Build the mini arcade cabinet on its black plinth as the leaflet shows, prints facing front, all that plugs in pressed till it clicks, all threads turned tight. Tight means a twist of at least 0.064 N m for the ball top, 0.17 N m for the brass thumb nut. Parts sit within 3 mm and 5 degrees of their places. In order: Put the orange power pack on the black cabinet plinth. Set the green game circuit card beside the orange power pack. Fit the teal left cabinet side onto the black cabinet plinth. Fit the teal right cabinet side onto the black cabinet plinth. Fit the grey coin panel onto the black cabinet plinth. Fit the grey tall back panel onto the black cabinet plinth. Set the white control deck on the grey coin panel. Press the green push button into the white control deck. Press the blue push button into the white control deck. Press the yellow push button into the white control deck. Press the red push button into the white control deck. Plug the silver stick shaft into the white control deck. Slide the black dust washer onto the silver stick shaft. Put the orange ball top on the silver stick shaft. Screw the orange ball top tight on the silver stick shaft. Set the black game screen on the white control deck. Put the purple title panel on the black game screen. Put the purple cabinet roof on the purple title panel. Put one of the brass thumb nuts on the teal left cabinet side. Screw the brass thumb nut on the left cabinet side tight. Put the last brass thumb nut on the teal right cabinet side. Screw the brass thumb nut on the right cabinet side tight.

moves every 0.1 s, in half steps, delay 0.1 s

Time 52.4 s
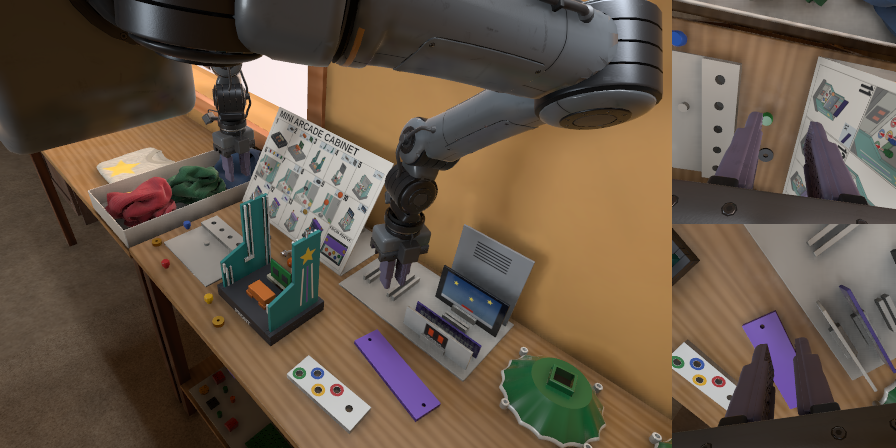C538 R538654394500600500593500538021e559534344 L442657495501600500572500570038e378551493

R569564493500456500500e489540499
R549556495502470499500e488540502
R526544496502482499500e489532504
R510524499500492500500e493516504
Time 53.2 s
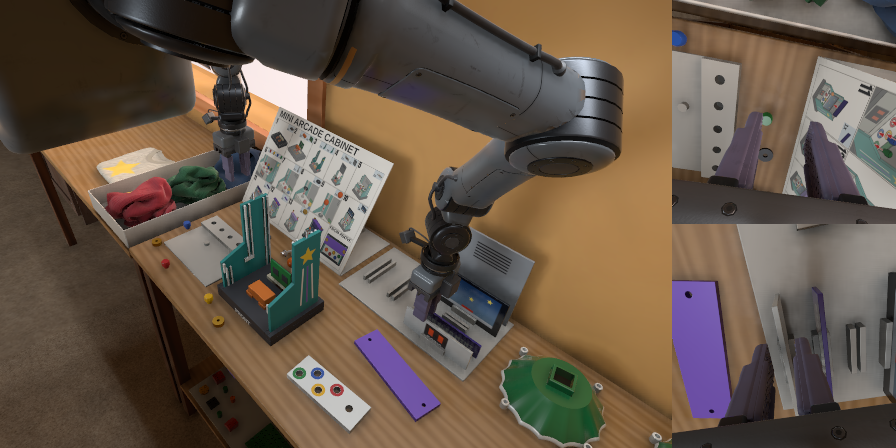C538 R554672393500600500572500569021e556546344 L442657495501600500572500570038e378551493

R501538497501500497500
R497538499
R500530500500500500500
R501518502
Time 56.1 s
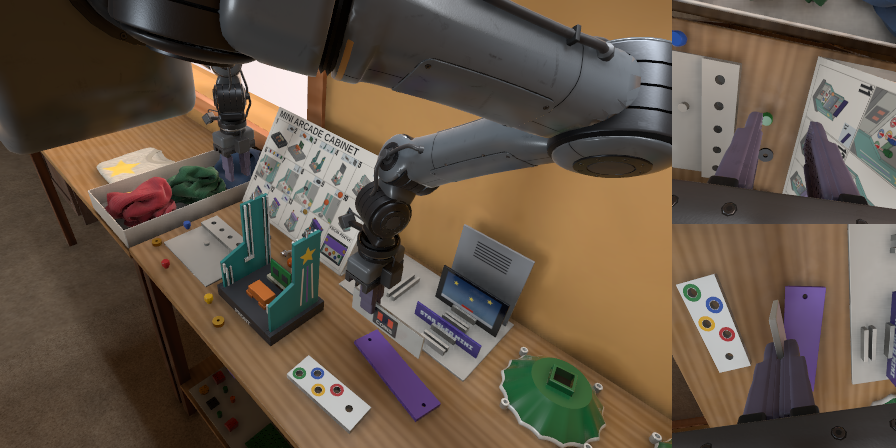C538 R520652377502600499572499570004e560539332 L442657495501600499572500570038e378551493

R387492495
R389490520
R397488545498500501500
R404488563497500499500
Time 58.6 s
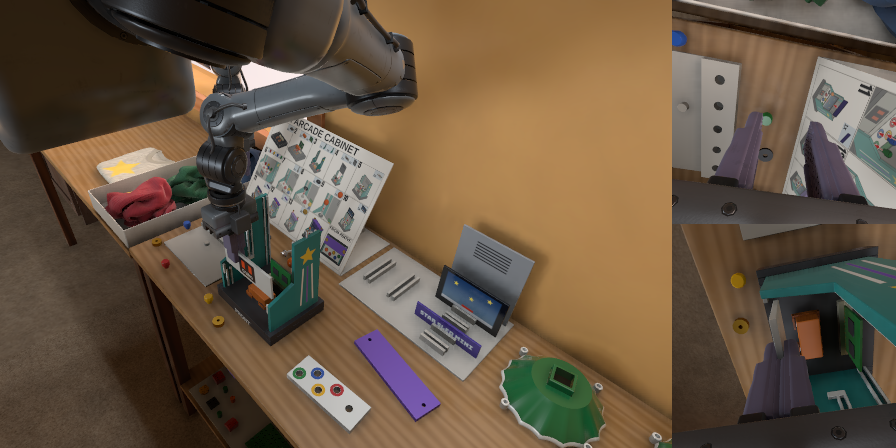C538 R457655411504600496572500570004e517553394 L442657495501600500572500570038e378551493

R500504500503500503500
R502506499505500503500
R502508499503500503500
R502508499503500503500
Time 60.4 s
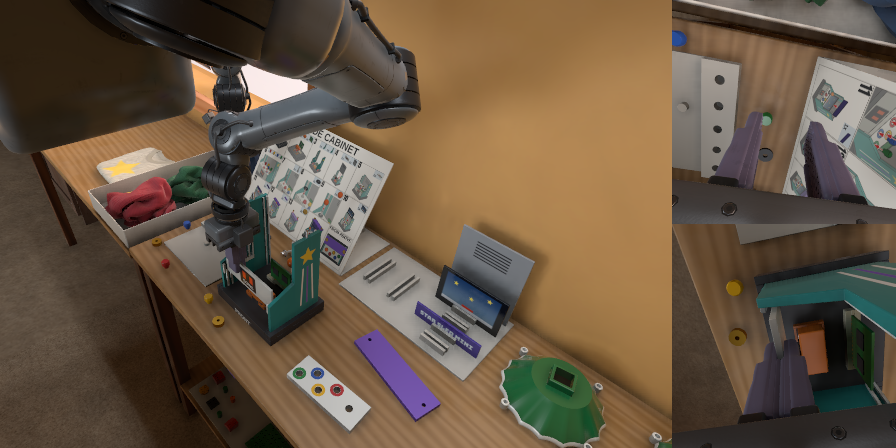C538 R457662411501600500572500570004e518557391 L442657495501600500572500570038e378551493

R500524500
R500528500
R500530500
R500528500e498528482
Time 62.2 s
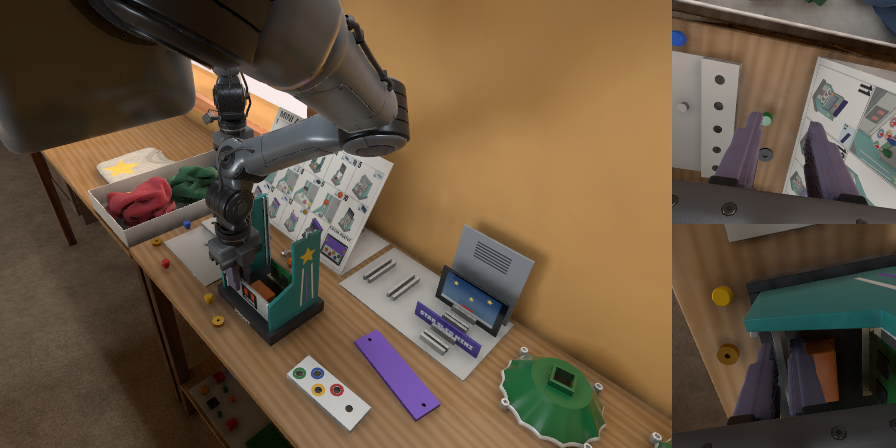C538 R457674411500600500572500570014e515565386 L442657495501600500572500570038e378551493

R504436501
R531420505
R557420509
R584436520499500498500
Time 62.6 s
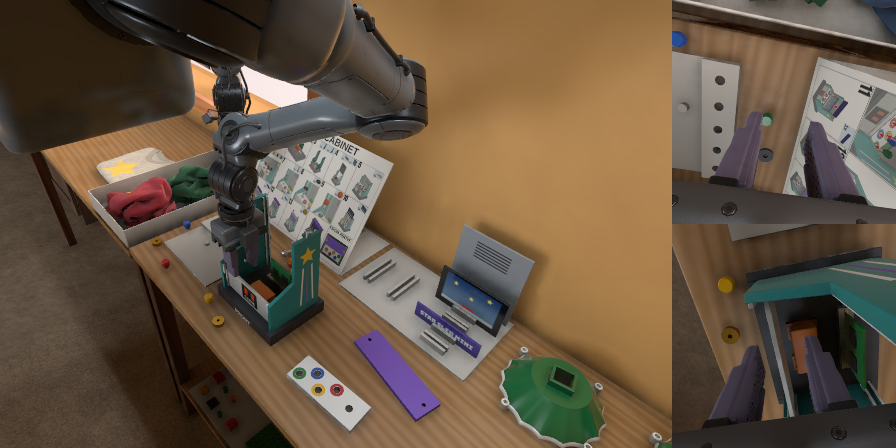C538 R460662411500600500572500570037e521559387 L442657495501600500572500570038e378551493

R600456532501500497500
R607470540
R607476542
R607478542502500499500
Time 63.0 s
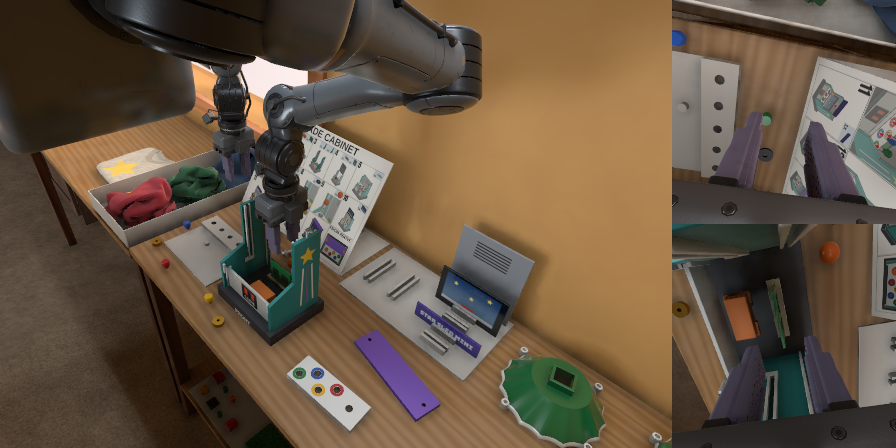C538 R484651418502600501572498570037e535547383 L442657495501600500572500570038e378551493

R609478539
R611478534501500497500
R612478530
R613478519501500497500
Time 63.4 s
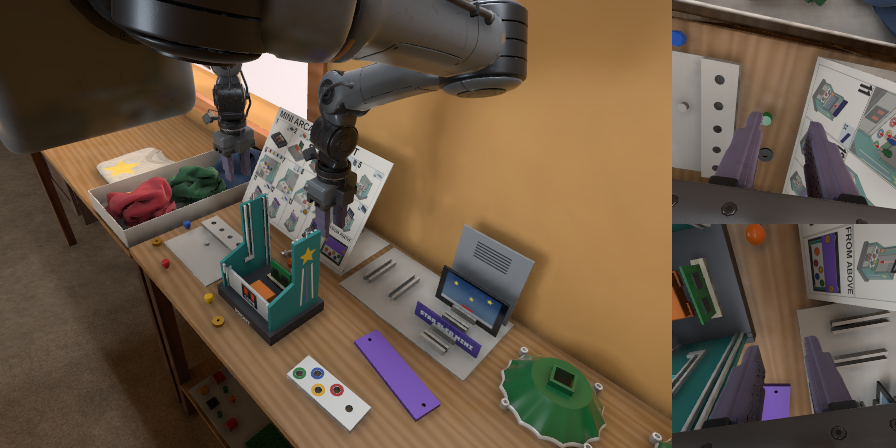C538 R505646426502600502572497570037e544539376 L442657495501600500572500570038e378551493

R614478509
R615478498503502497500
R614478490
R614480483
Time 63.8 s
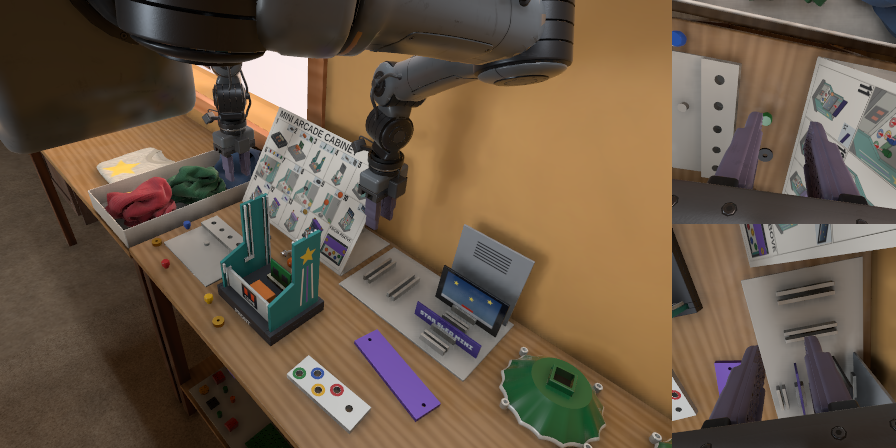C538 R531641429504600504572495569037e551532368 L442657495501600500572500570038e378551493

R614478481502500499500
R613478479501500497500
R613480479501500497500
R607486481
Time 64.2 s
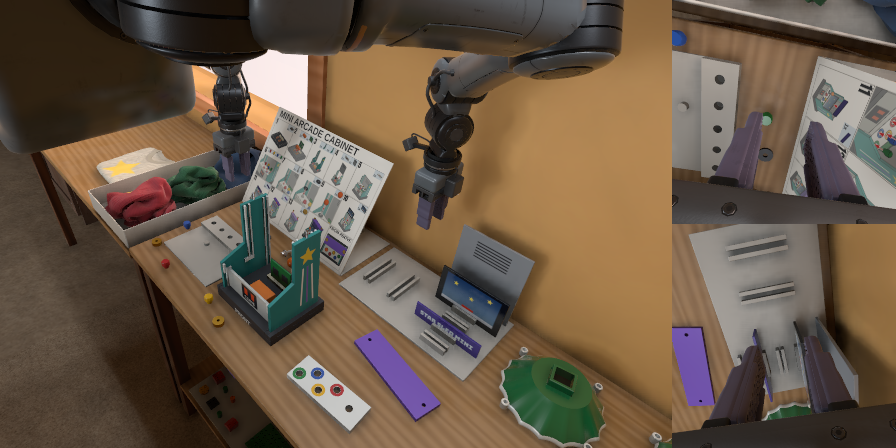C538 R556636424505600504572493569037e556527359 L442657495501600500572500570038e378551493

R599492482
R574504489501500497500
R547516496
R520514498
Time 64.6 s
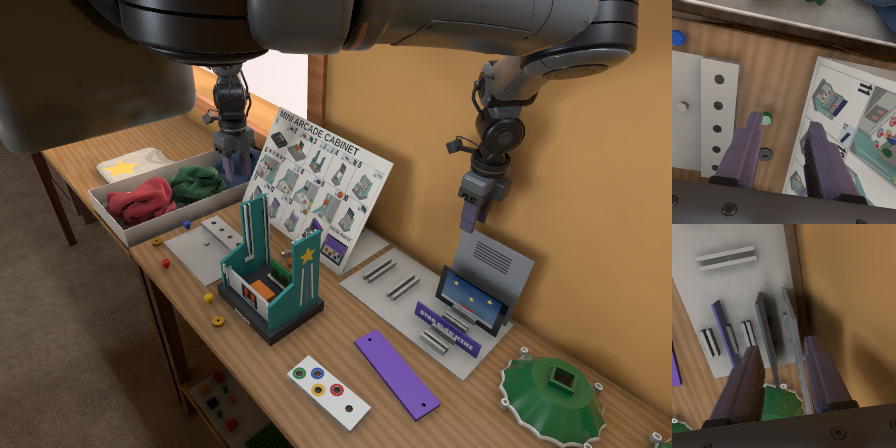C538 R579635421506600505572492569037e557526356 L442657495501600500572500570038e378551493

hold
hold
hold
R500522500
R499540498
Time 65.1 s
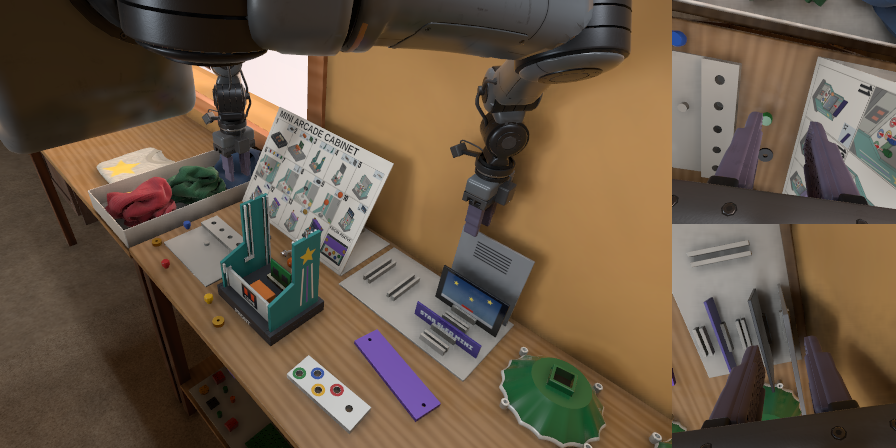C538 R580636421506600505572492569037e557527357 L442657495501600500572500570038e378551493

R497542499
R501534502
R500520500
hold
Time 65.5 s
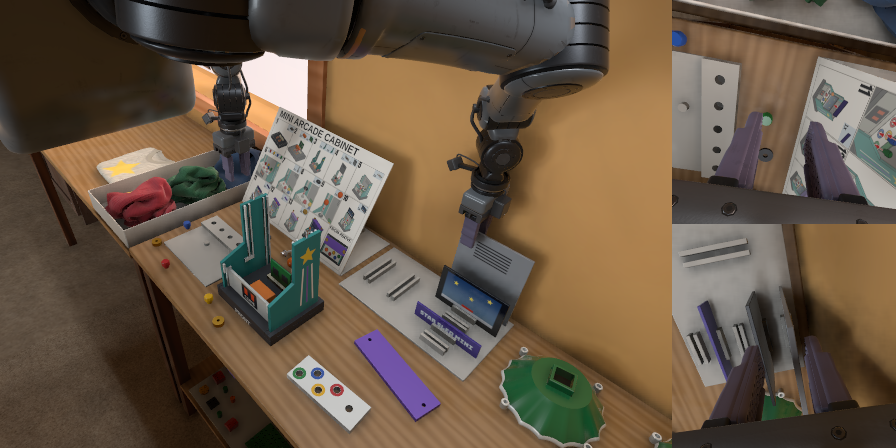C538 R580645421506600505572492569037e555533360 L442657495501600500572500570038e378551493

hold
hold
R500500500500500500463
hold
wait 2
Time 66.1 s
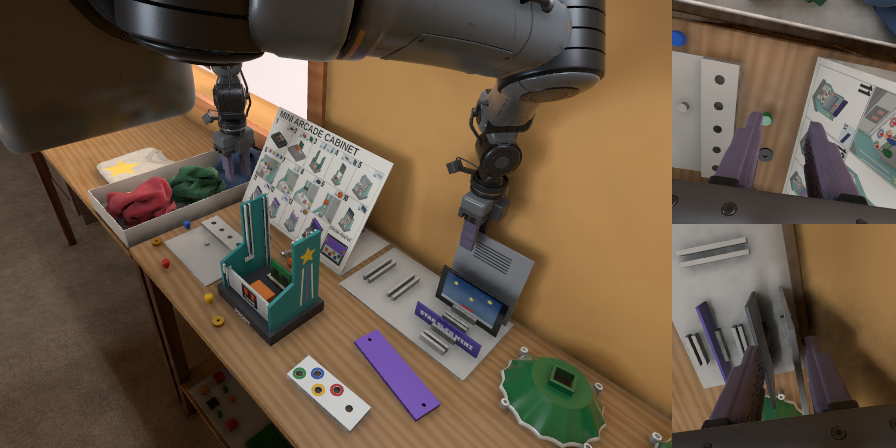C538 R580645420506600505572492569036e555533360 L442657495501600500572500570038e378551493

hold
hold
hold
hold
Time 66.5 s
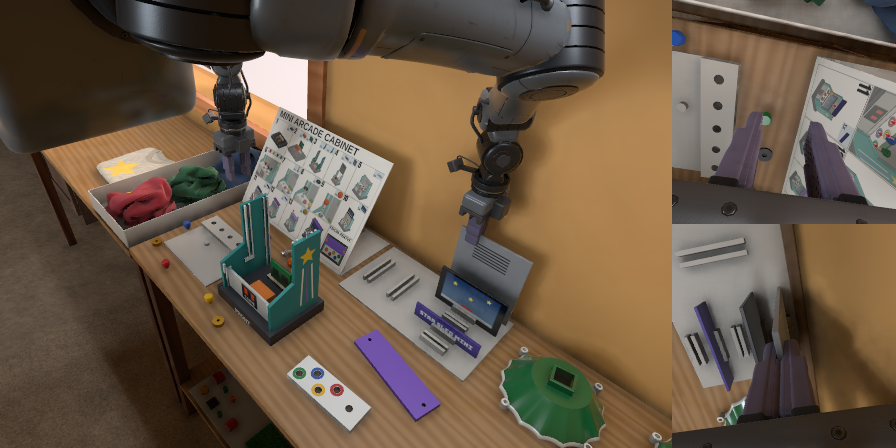C538 R581645421506600505572492569004e555533360 L442657495501600500572500570038e378551493

hold
hold
R495480497
R494454494
R495426489
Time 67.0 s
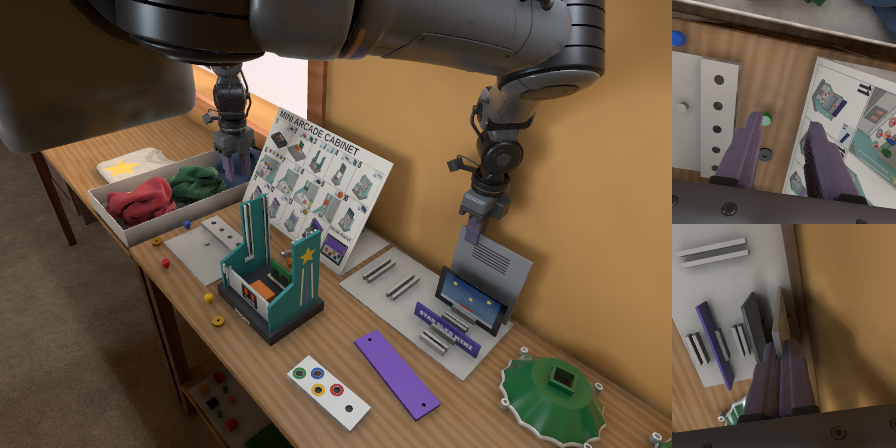C538 R580643421506600505572492569004e555532359 L442657495501600500572500570038e378551493

R489406491
R479396488498500501500e516432466
R471396486e511432469 Le500500500
R455402491496500501500
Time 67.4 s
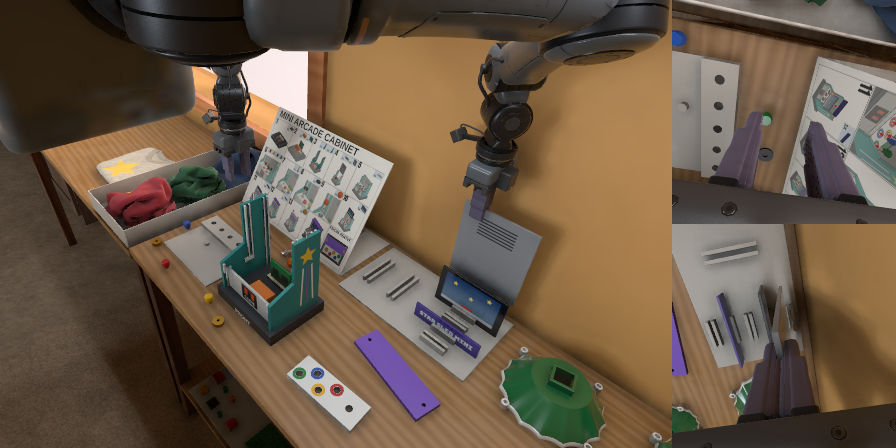C538 R577624418506600505572492569004e560519351 L442657495501600500572500570038e378551493

R438410496
R420426504496500501500
R407442510
R396458516e488468529
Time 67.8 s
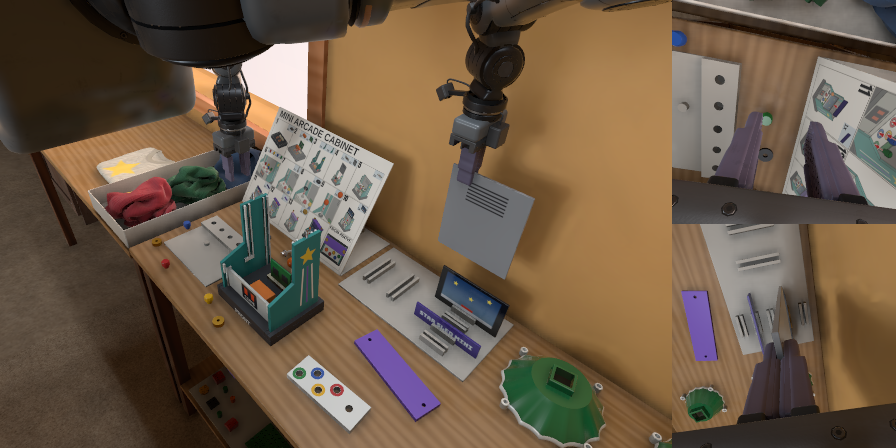C538 R564604417506600503572493569004e560508347 L442657495501600499572500570038e378551493

R393468519496500501500e482462543
R393474519e478468551
R393476519496500501500e471458555
R392474517e466460559
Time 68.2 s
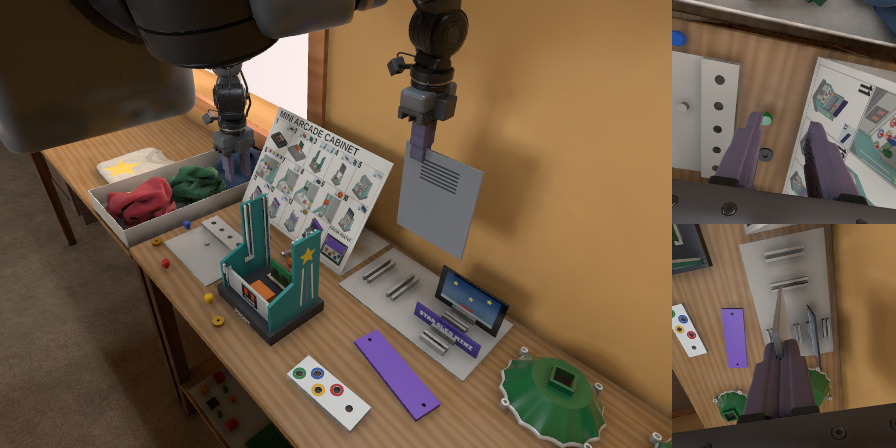C538 R541597421505600501572495569004e557500355 L442657495501600500572500570038e378551493

R393474519496498501500e466472559
R391474519e456464562
R393476519498500501500e452464561
R394476516498500501500e452478561
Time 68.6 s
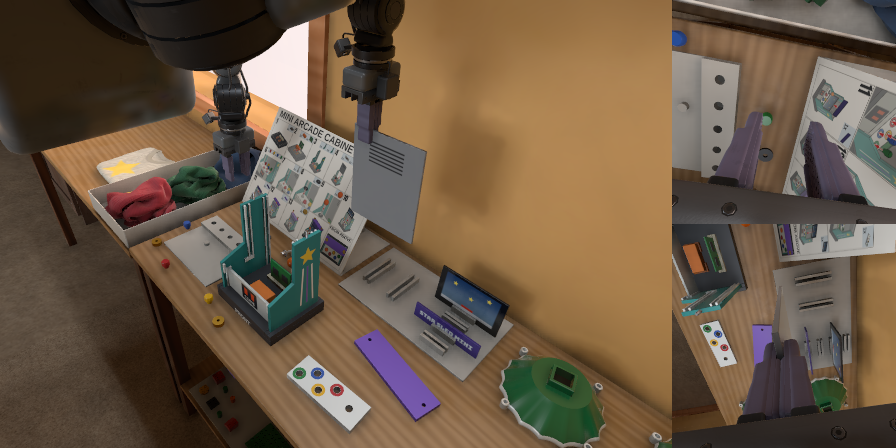C538 R516591425505600499572497570004e548492368 L442657495501600500572500570038e378551493

R392474517496500501500e450488562
R393474521e437472559
R395478518e429466556
R402488516498500501500e436482551
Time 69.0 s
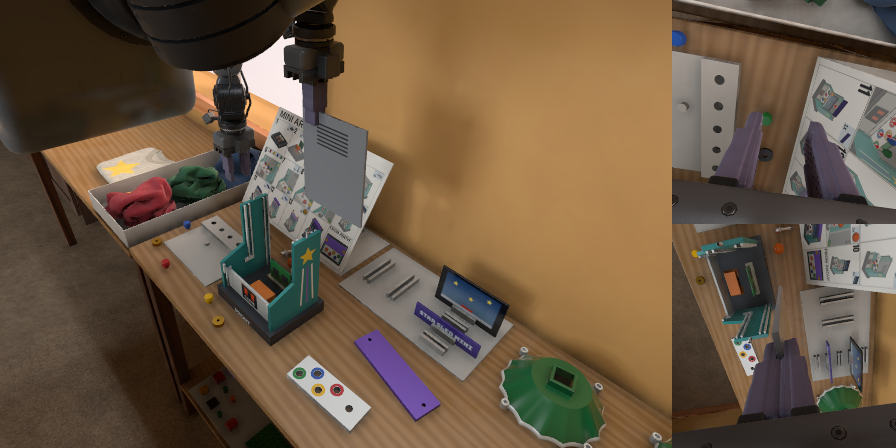C538 R492586429504600497572499569004e536487382 L442657495501600500572500570038e378551493

R417500515
R447514510
R476524503
R494518500
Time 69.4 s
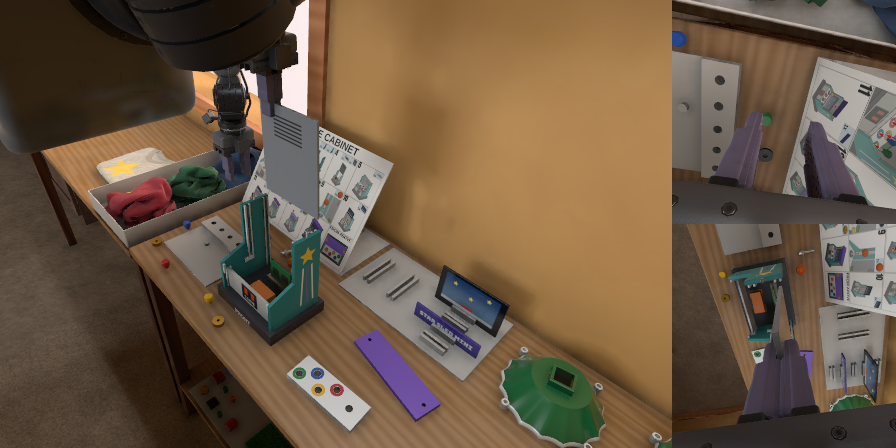C538 R474586432504600496572500569004e524486392 L442657495501600500572500570038e378551493

R498506501
hold
hold
hold
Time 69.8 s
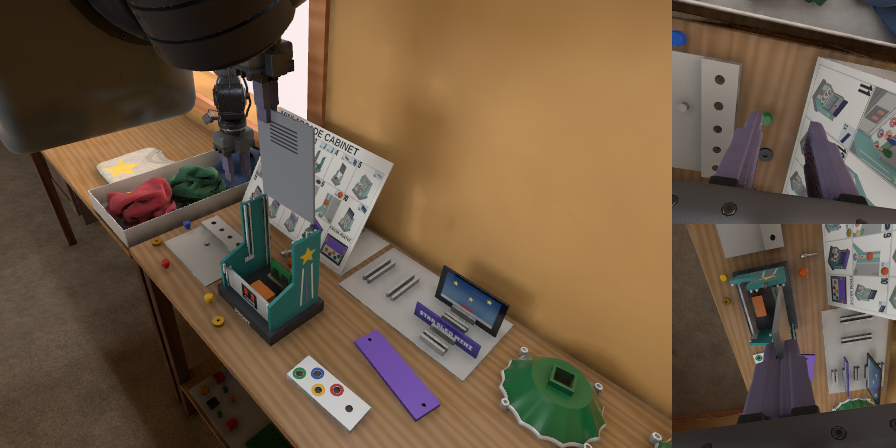C538 R473588432504600497572500569004e524487393 L442657495501600500572500570038e378551493

R504500499498498501500
R505502496
R503506497
R502510499
R502510499
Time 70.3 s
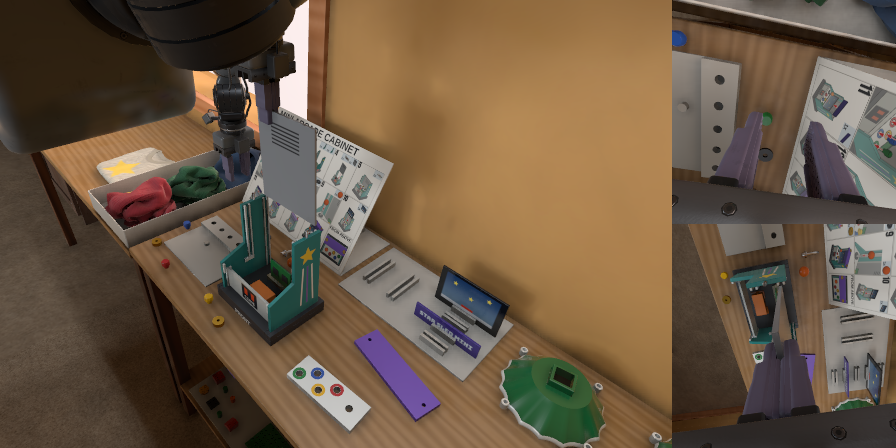C538 R474589432503600496571500570004e524488393 L442657495501600500572500570038e378551493

R500508500
R497506503
R495504506
R497504503
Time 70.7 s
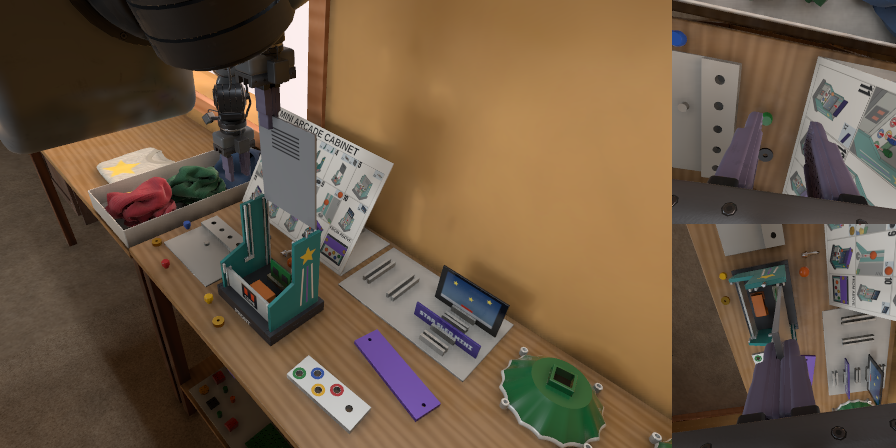C538 R474591432503600496571500570004e524489394 L442657495501600500572500570038e378551493

R501504497503500501500
R505504494503500503500
R506504494503500503500
R506504494503500503500
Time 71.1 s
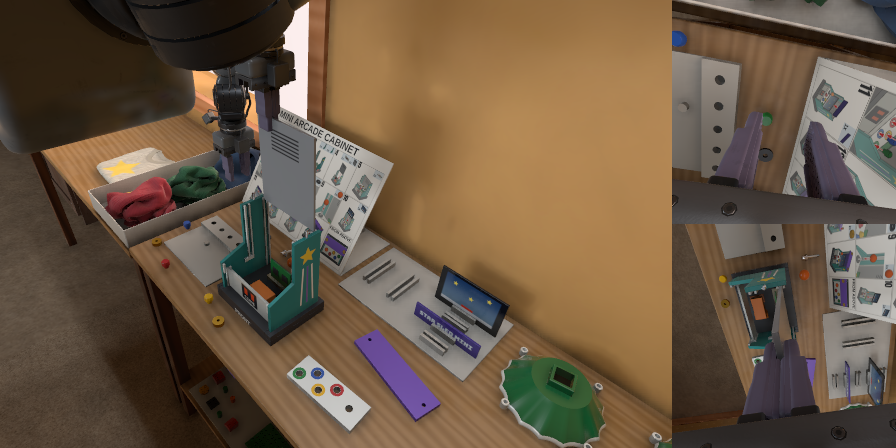C538 R474592432502600498571500570004e525490393 L442657495501600500572500570038e378551493

R506504494
hold
hold
hold
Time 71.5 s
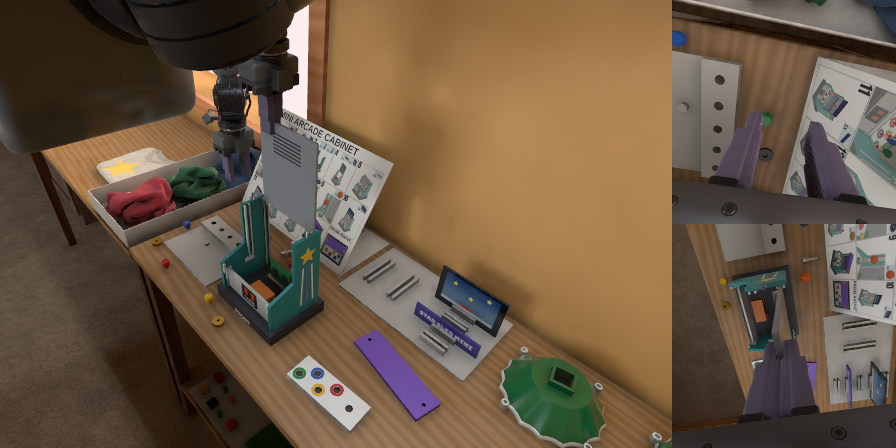C538 R475593431500600500571500570004e528491391 L442657495501600500572500570038e378551493

hold
hold
R504498499
hold
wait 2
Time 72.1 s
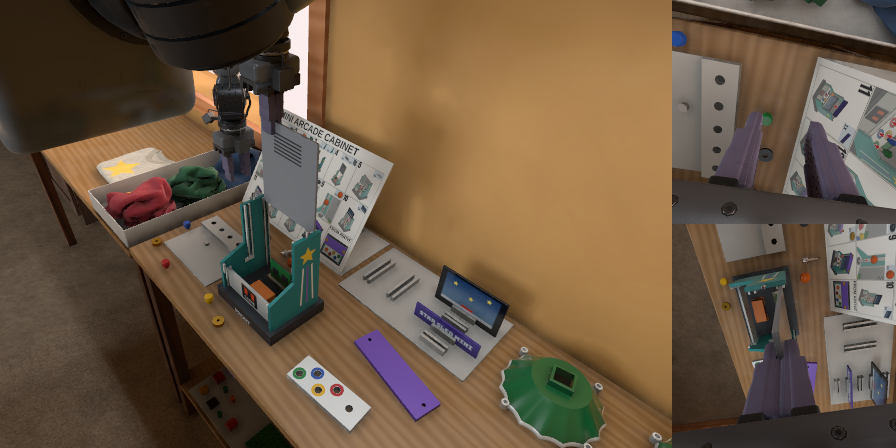C538 R475593431500600500572500570004e529491391 L442657495501600500572500570038e378551493

R501514497
R502528499
R502540499
R501548497
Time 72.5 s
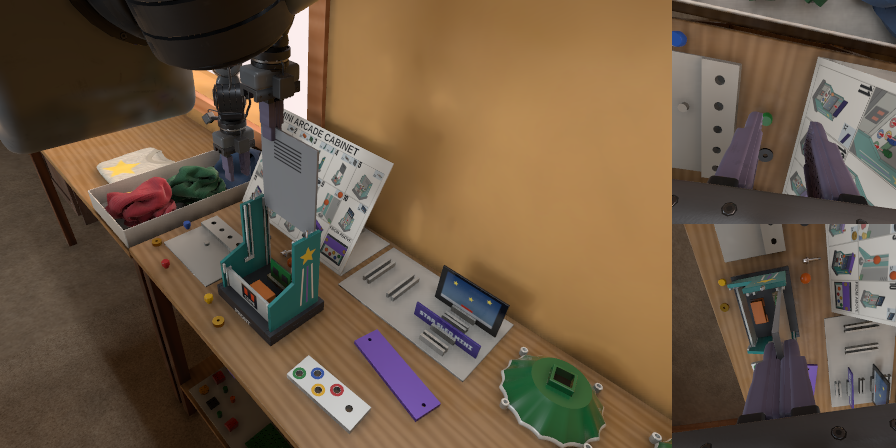C538 R475597431500600500571500570004e528493392 L442657495501600500572500570038e378551493

R501558497
R502564499
R502566499
R501562497
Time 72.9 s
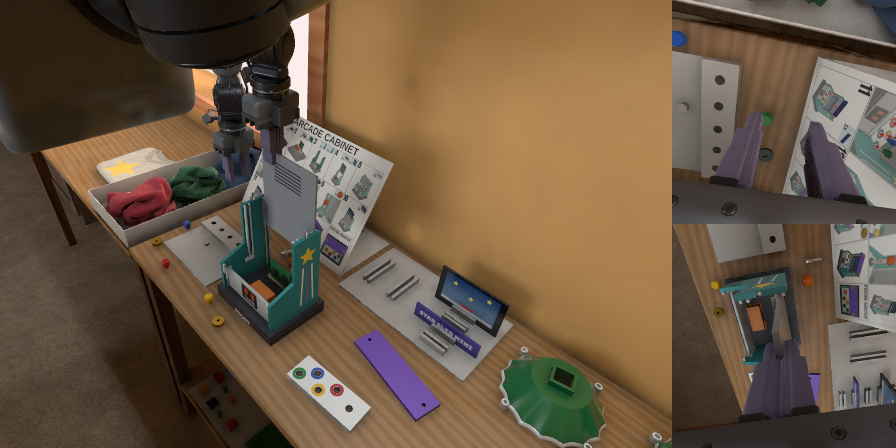C538 R475610431500600500571500570004e527501395 L442657495501600500572500570038e378551493

R501554497
R501546497
R504536499
R504526499
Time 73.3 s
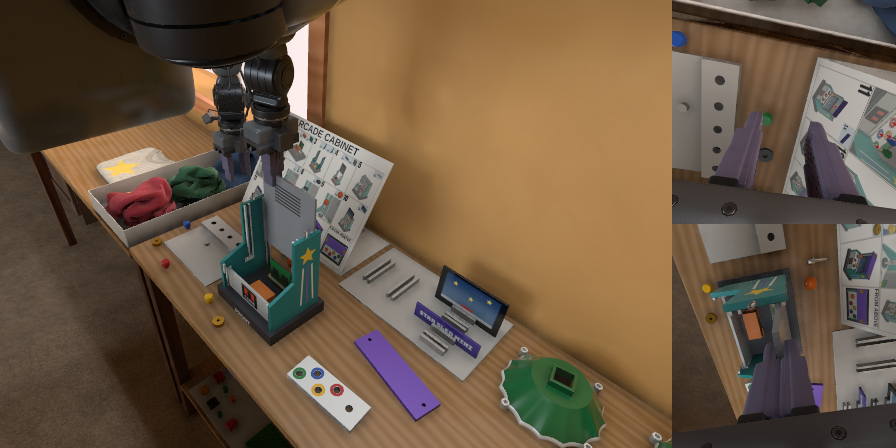C538 R475622431500600500571500570004e526510398 L442657495501600500572500570038e378551493

R503512497
R503504497
hold
hold
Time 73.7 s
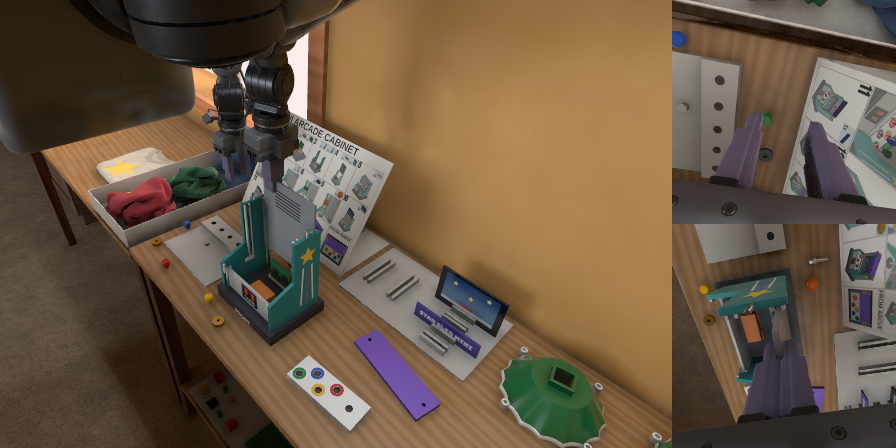C538 R475625431500600499571500570004e525512398 L442657495501600500572500570038e378551493

R500498500
hold
hold
R499508503
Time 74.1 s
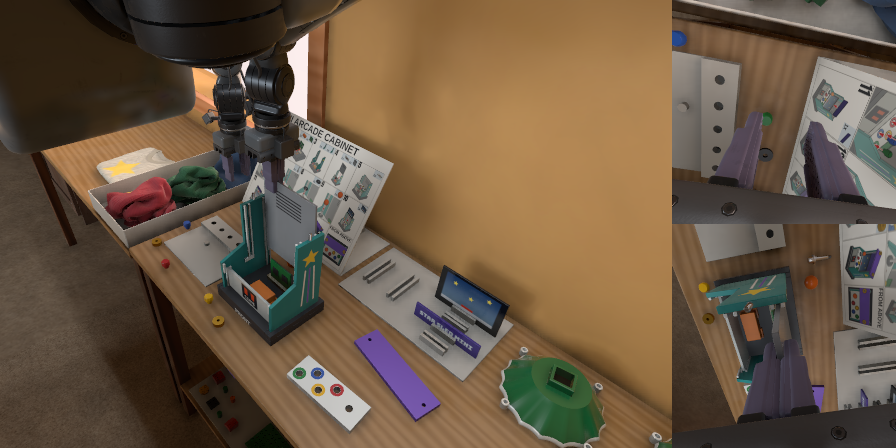C538 R475625430501600499571500570004e525512398 L442657495501600500572500570038e378551493

R499522503
R498534501
R500540500500500500500
R500542500e501548497
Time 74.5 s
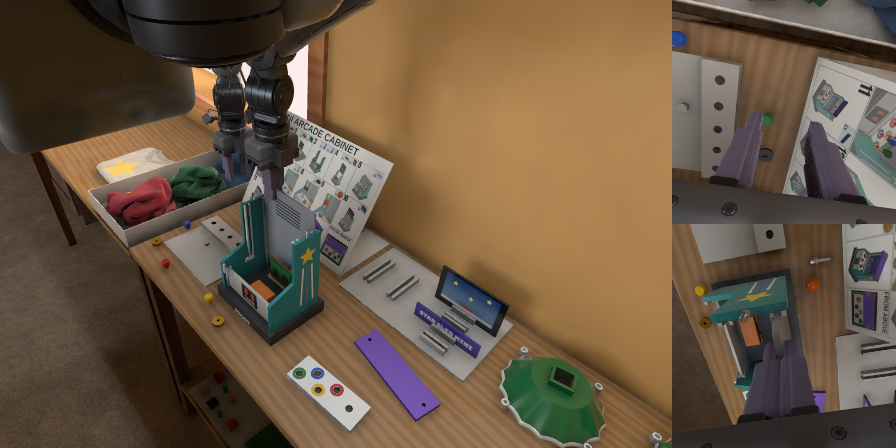C538 R475629431501600499571500570004e524516399 L442657495501600500572500570038e378551493

R500540500e505548494
R502532499e503536495
R502522499e503528495
R502512499e501512497
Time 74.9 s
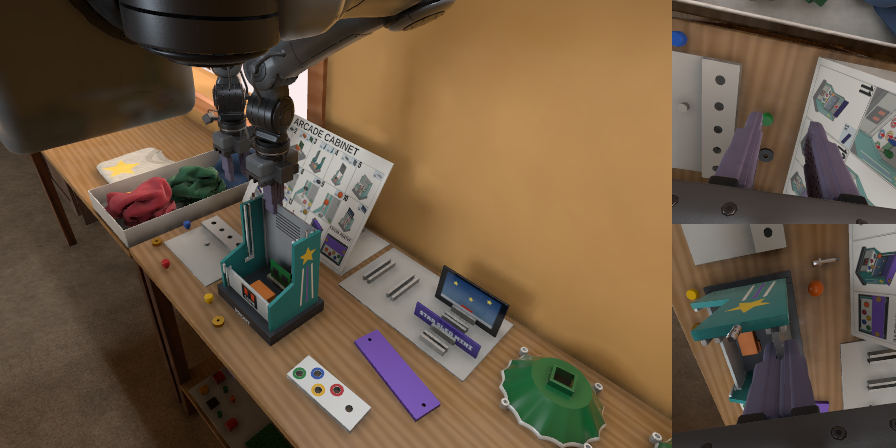C538 R475638431500600499571500570004e524525398 L442657495501600500572500570038e378551492

Re498506501
hold
hold
R500502500500500500510
R500502500500500500509
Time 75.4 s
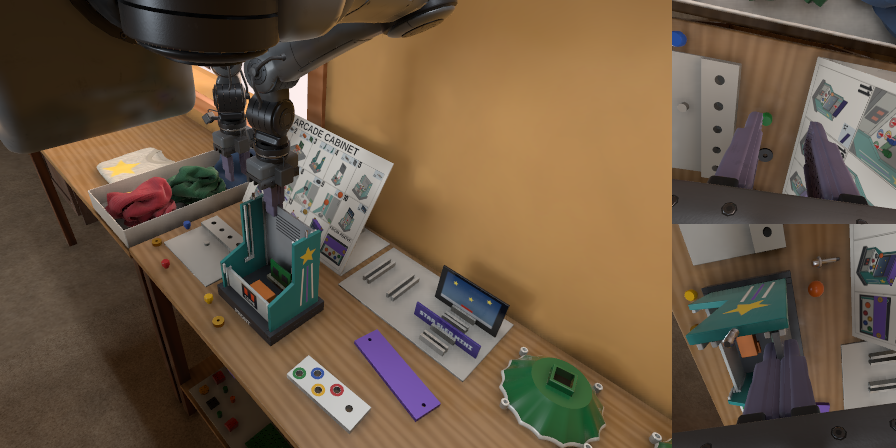C538 R475639431500600499572500570004e525527398 L442657495501600500572500570038e378551492

hold
hold
hold
R500498500
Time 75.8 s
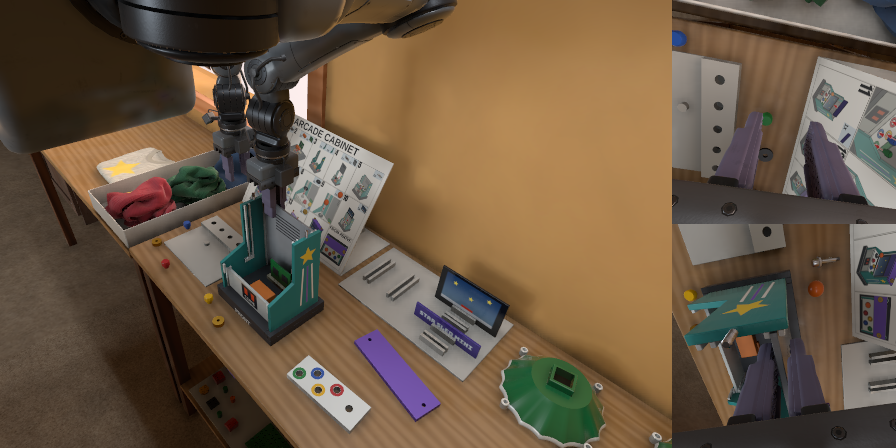C538 R475640431500600499572500570013e525527398 L442657495501600500572500570038e378551492

hold
hold
hold
hold
R500470500500500500540
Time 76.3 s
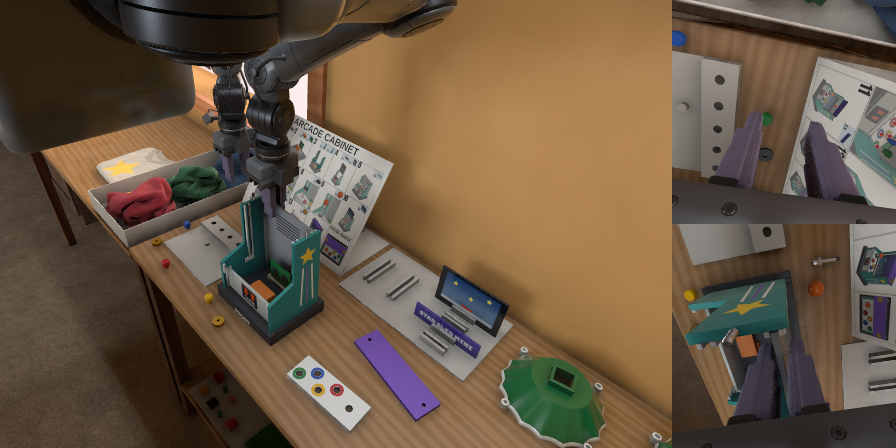C538 R475640431500600499572500570013e525527398 L442657495501600500572500570038e378551493

R502442493500500500540
R514440464500498500540
R527452431500498500540
R533468410500500500540
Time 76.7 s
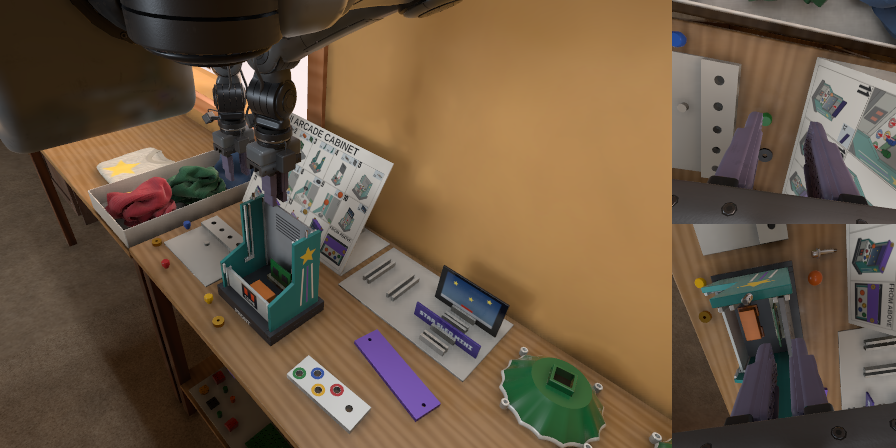C538 R477629425500600500571500571023e529520396 L442657495501600500572500570038e378551493

R536482399500500500540
R537488396500498500529e554480443
R539490396
R537490396498498501500
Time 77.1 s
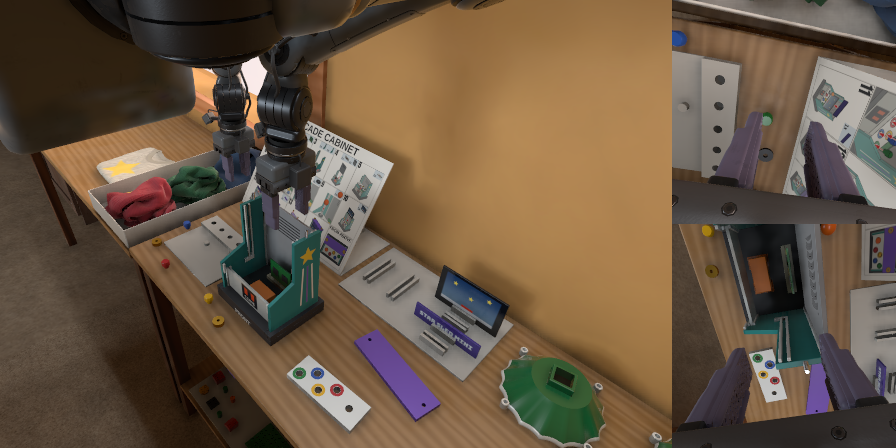C538 R484625406500600500571500571060e542515384 L442657495501600499572500570038e378551493

R537490396
R539496396e554512412
R537508398500498500500e556546384
R534532408e546582364
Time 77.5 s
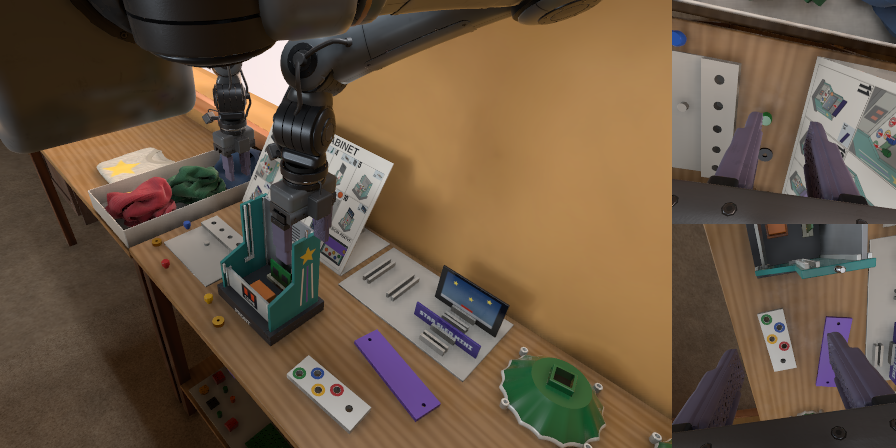C538 R494623379500600500570500572074e554515366 L442657495501600500572500570038e378551493

R529558420e530600354
R519584446500498500500e506600379
R511602469e489592411
R507608487499498498500e482578449
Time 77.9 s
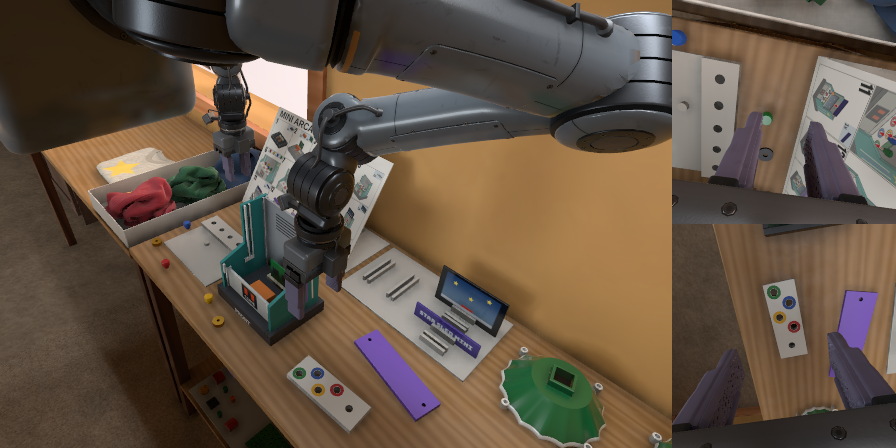C538 R499638364499600500569500573074e560535336 L442657495501600499572500570038e378551493

R503610495e481564479
R500612500e478558496
R501610502502498499500e474560491
R501602502e471560486 L500500500
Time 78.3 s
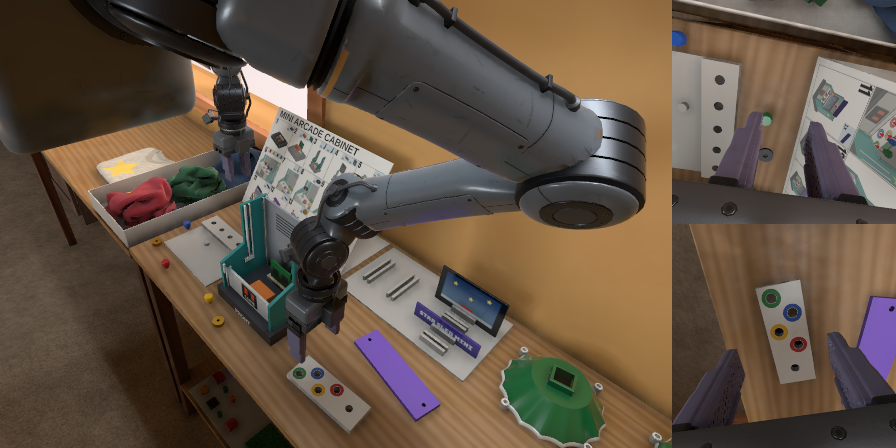C538 R499663363500600499568500573074e556551330 L442657495501600500572500570038e378551493

R500592500e472550498
R499572503e478536509
R499552503
R501526502501500502500
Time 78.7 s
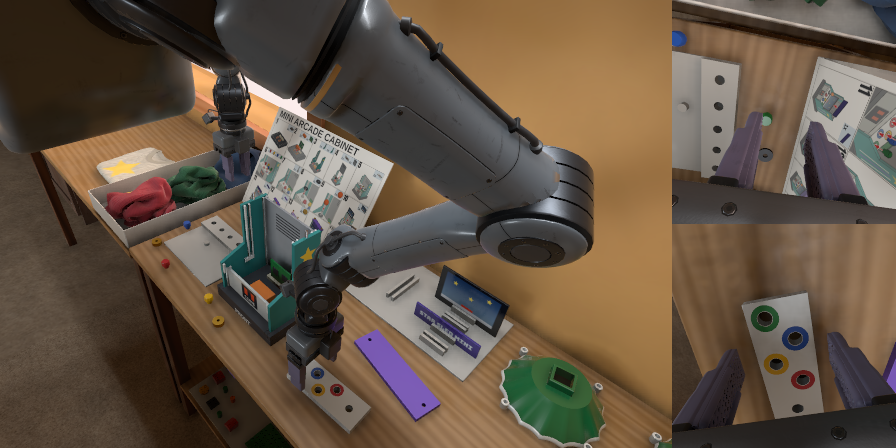C538 R499682363500600500567500574074e550562330 L442657495501600500572500570038e378551492

R500506500
hold
hold
R500500500
hold
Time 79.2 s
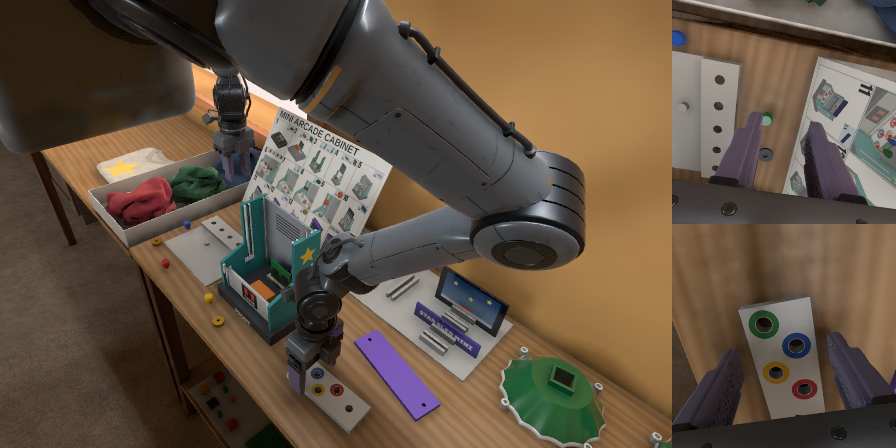C538 R499684363500600500567500574074e549564330 L442657495501600500572500570038e378551492

R500506500
R498518501
R498524501
R500522500
